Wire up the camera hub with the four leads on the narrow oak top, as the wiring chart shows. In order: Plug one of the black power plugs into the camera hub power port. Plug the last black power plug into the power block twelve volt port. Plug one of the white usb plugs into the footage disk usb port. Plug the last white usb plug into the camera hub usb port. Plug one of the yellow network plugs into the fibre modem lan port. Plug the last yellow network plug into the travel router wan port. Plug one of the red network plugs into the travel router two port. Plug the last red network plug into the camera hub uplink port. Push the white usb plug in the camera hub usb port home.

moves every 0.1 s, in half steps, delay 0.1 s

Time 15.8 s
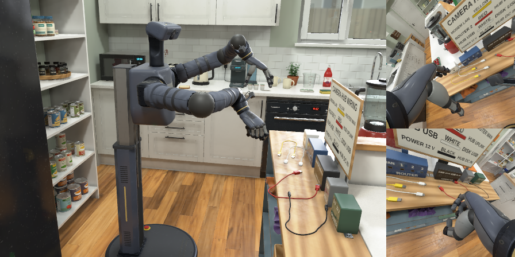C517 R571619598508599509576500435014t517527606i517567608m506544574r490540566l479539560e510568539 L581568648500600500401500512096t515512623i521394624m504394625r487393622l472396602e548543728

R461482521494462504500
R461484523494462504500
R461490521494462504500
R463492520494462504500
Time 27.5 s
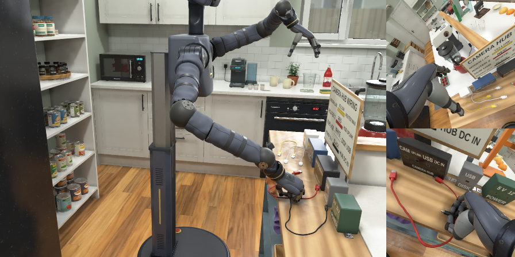C517 R594653527507594533598500479000t518537605i519556606m506544572r491540564l479540558e496573523 L627532634500600500402500517096t515512623i521394624m504394625r487393622l472396602e598506716

Rt502515492i503486492m500500497r500500497l501500498
Rt501510495i502490495m500500497r500500497l500500498
Rm500500497l500500498
Rm500500497r500500497l500500498
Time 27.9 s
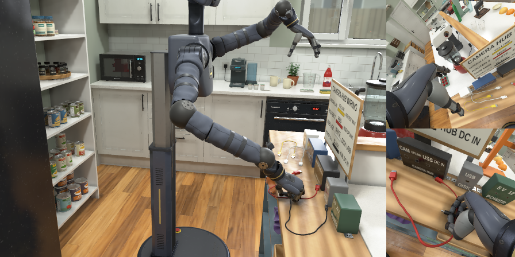C517 R594652527507594533598500479000t518536605i520556607m506544569r491540561l479540555e496573523 L627532634500600500402500517096t515512623i521394624m504394625r487393622l472396602e598506716

hold
Rt502511494m500500497r499500497l500501498
hold
Rm500500497r500501498l500501498
hold
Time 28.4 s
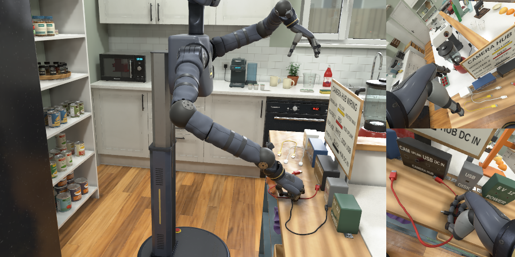C517 R594652527507594533598500479000t518536605i521556607m506544565r490540558l478541553e496573523 L627532634500600500402500517096t515512623i521394624m504394625r487393622l472396602e598506716

hold
R500480504500502500500m500501499r499501499l500501499
R502460506500508500500
R505456510500520500500
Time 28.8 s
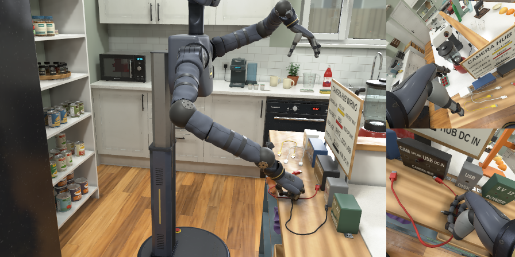C517 R594650527508594532597500478000t518536605i521556607m506544563r490541556l478541551e495569521 L627532634500600500402500517096t515512623i521394624m504394625r487393622l472396602e598506716

R505464518502530500500r500502499e482488497
R505472522502536500500t502512493i500488493e477516510
R507478520500538500500t503515491i501486491e477536520
R509482519500540500500t503517489i501484489
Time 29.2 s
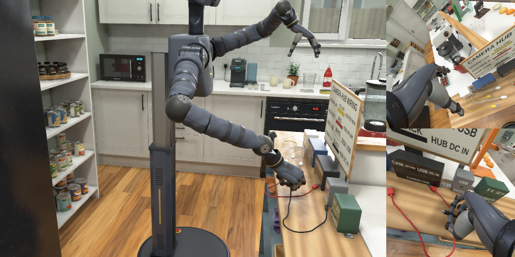C517 R596642531516594530589500454000t518537605i520556607m506545563r490543555l478542551e491570522 L627532634500600500402500517096t515512623i521394624m504394625r487393622l472396602e598506716

R509486519500540500500t504520488i503482488
R509490519500540500500t504522486i504480486
R511492519500540500500t504524484i505478484
R511492519500540500500
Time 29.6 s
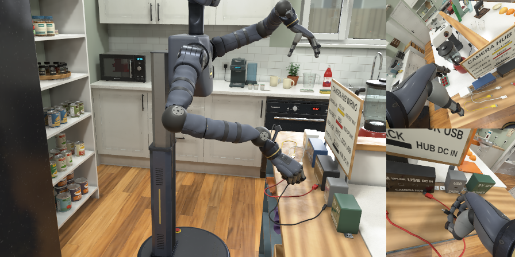C517 R598640535524594524571500429000t519537605i519556607m506545563r490543555l478542551e489584531 L627532634500600500402500517096t515512623i521394624m504394625r487393622l472396602e598506716

R511494521500538500500t504523483
R509498521498538500500
R510500523498538500500
R512502523500538502500e535546544
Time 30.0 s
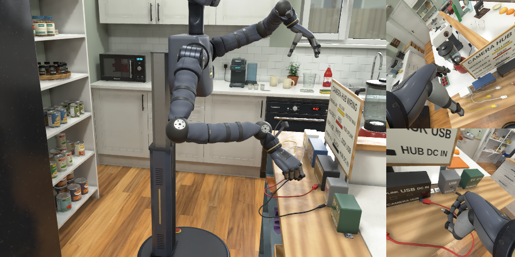C517 R600639539530594516548500412000t519537606i519556608m506545563r490543555l478542551e493596541 L627532634500600500402500517096t515512623i521394624m504394625r487393622l472396602e598506716

R511502521500538502500e541540543
R511504521500538500500t503522484i505479484e541540547
R511506521500538500500t502518488i504483488m500501499r500501499l500500499e543538551
R513508521500538500500t502514491i503486491l500501499e547532551
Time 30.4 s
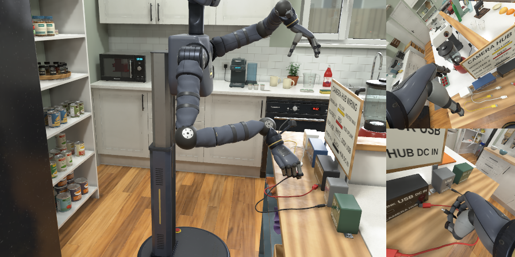C517 R602639542533594509524500403000t519537606i519556608m506545563r490543555l478542551e502604551 L627532634500600500402500517096t515512623i521394624m504394625r487393622l472396602e598506716

R513508519500540500500t501510494i502490494e549528551
R513510519500538500500
R513512517500536502500t501512493i502488493r500500501l500499501
R511510513498530502500t501511494i502490494m500500501
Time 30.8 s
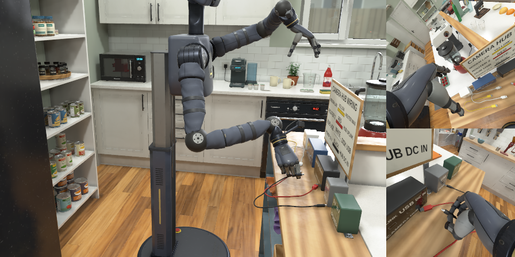C517 R605641546534594499496501400000t519537606i519556608m506546562r490544555l478543550e512610562 L627532634500600500402500517096t515512623i521394624m504394625r487393622l472396602e598506716

R509510509498522500500i501489493
Rl501500500
R502502500500504500500t502511494
hold
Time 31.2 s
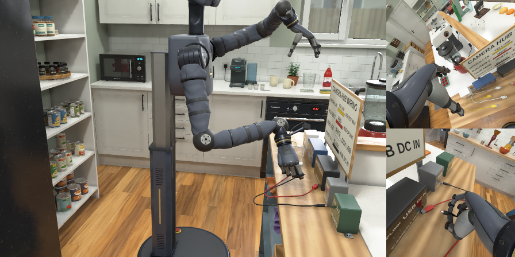C517 R607643548533594494483500401000t517536606i526554607m506546563r490544556l478542551e516611566 L627532634500600500402500517096t515512623i521394624m504394625r487393622l472396602e598506716

hold
hold
R502500500502500506500t505512493i495490493
R506500500503500512500
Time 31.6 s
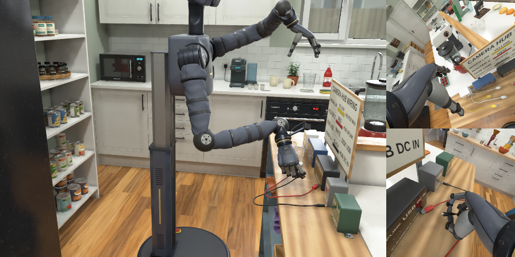C517 R607643547533594494482500402000t517537606i526554607m506546563r490544556l478542551e517611566 L627532634500600500402500517096t515512623i521394624m504394625r487393622l472396602e598506716

R510508499503500516500
R510518499503498516500t503511494i501490494
R506526500503498512500
R502530500500500506500
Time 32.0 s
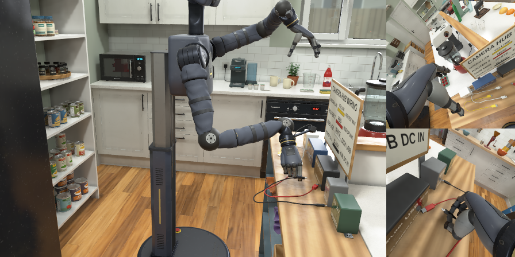C517 R608647547521598496483500402000t520536606i519555608m506546563r490544556l478542551e522610567 L627532634500600500402500517096t515512623i521394624m504394625r487393622l472396602e598506716

R500530500
R500526500500500500500
R500514500
R500504500
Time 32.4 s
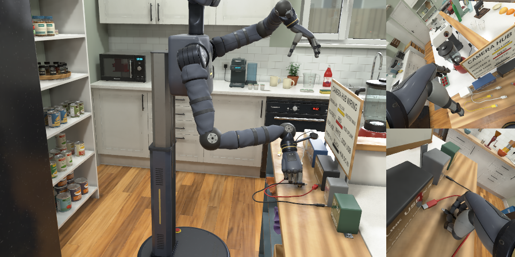C517 R609652547520598496483500402000t520536606i519555608m506546563r490544556l478542551e522610568 L627532634500600500402500517096t515512623i521394624m504394625r487393622l472396602e598506716

hold
hold
Rt501509496i502493496
Rt500503499i500497499
Rt500499500i500501500
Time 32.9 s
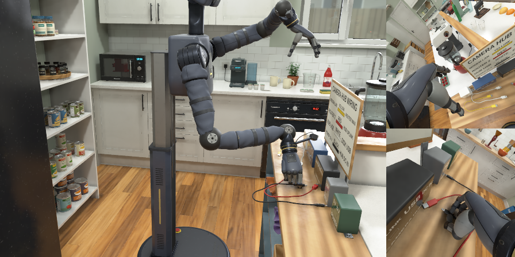C517 R609652547521598496483500402000t520536606i520556608m506546563r490544556l478542551e522610568 L627532634500600500402500517096t515512623i521394624m504394625r487393622l472396602e598506716

Rt500498500i499502500
Rt501496501i500503499
Rt500496501i499504499
Rt499495501i499505500m500499505r500498503l500498504
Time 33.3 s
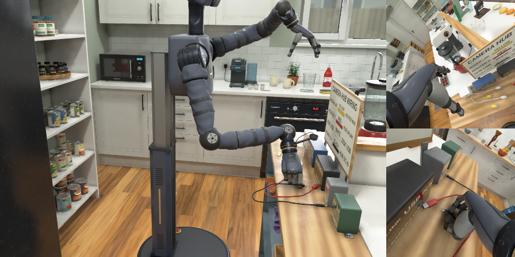C517 R609652547521598496483500402004t520533607i519559608m506546563r490544556l478542551e522610568 L627532634500600500402500517096t515512623i521394624m504394625r487393622l472396602e598506716

Rt498498499m500499506r500496505l500499503
Rt498500499m500500506r500498504l501498505
Rm500500506r500498504l501499503
R500498500m500499505r500498503l500500502
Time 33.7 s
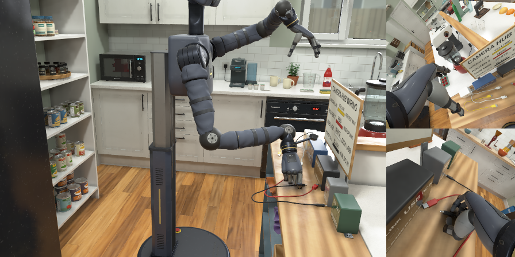C517 R609652547521598496483500402008t518531606i518563608m506545570r490541561l479539556e522610568 L627532634500600500402500517096t515512623i521394624m504394625r487393622l472396602e598506716

R498486500t499500500m500500502r500499503l500500502
R496474500m500500502r500500502e501494488
R488468497m500500502r500500502l500500502
R477468491m500500501r500500502l500500502
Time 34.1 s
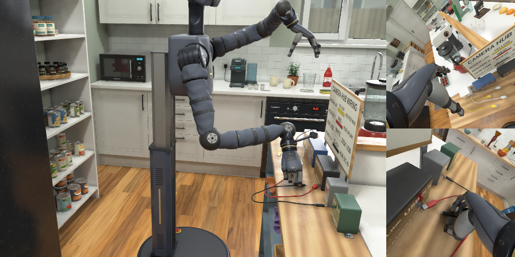C517 R608648547521598496483500402008t518531606i518563608m507544573r490539564l478540557e522609566 L627532634500600500402500517096t515512623i521394624m504394625r487393622l472396602e598506716

R473474490m500499501
R475482490r500501501
R486490495
hold
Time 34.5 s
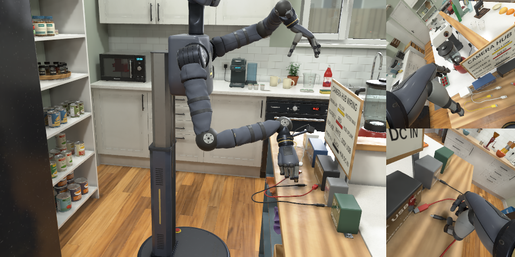C517 R603643545521598496483500402007t517531606i518563608m507543574r490540566l478540559e518609563 L627532634500600500402500517096t515512623i521394624m504394625r487393622l472396602e598506716

R500500500
hold
hold
R500500500500496494500
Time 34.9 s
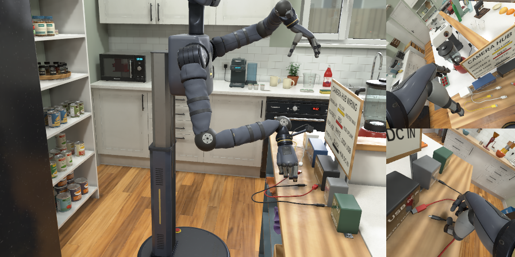C517 R603643545521598496483500402007t517531606i518563608m507543574r490540566l478540559e518609563 L627532634500600500402500517096t515512623i521394624m504394625r487393622l472396602e598506716

R498500502499492486500
R496500504497488478500
R496500504496486472500
R496502504498484468500
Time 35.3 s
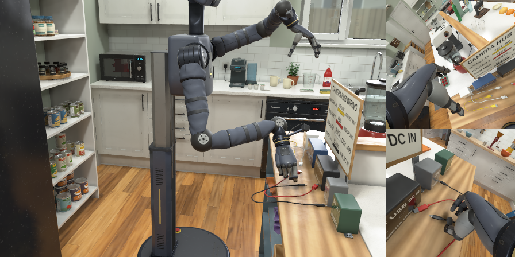C517 R603643546535594497491500400007t517531606i518563608m507543574r490540566l478540559e509610562 L627532634500600500402500517096t515512623i521394624m504394625r487393622l472396602e598506716

R498502504498484468500
R498502504498488474500e453494487
R498504504499492482500
R500502502
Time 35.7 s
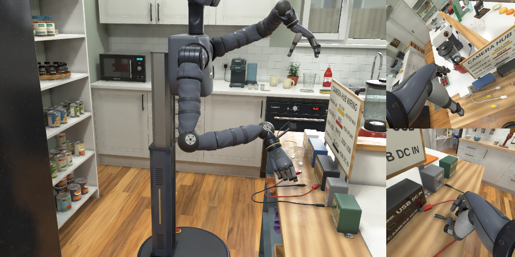C517 R603644547552585500500500400007t517531606i518563608m507543574r490540566l478540559e498609560 L627532634500600500402500517096t515512623i521394624m504394625r487393622l472396602e598506716

R500500500500498498500
hold
hold
R512510501
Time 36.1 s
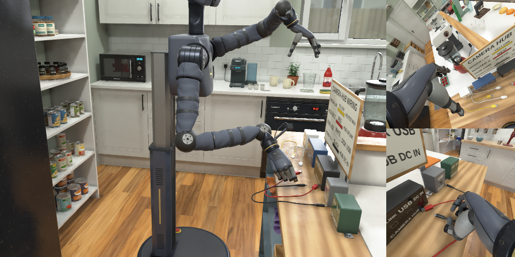C517 R603644547553585500501500400007t517531606i518563608m507543574r490540566l478540559e498609560 L627532634500600500402500517096t515512623i521394624m504394625r487393622l472396602e598506716

R524522500500498500500
R528530502
R524530502
R514528501
